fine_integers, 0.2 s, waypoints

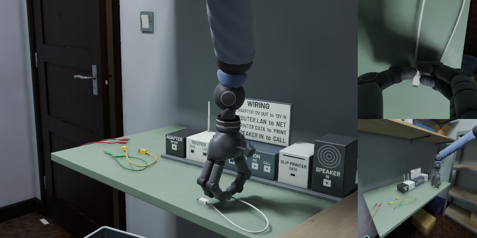R 688 -424 18, 0 2 -100, -100 1 0, 3, tips 0 -15 158, 15 7 158, -15 15 160. Base. Camera -68 -1240 474, 58 78 -22, 80 -60 0
68831,-42393,1816,-21922,22222,234,347,0,-1480,15846,1517,695,15792,-1517,1541,16044,0,0,0

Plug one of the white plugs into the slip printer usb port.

70428,-43344,4758,-19764,24086,219,0,0,-1080,15645,1517,746,15894,-1517,990,15844,1,-1,-3
